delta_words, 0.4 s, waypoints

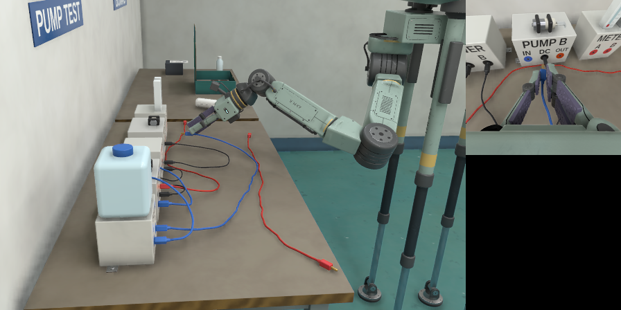R -105 420 1293, -80 59 7, 6 -3 100, 11. Base. Camera 512, 1 36 93, 100 -2 0

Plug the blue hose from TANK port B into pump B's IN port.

R left 28 down 31 near 27 tipnear 2 ccw 9 close 11 B500500500
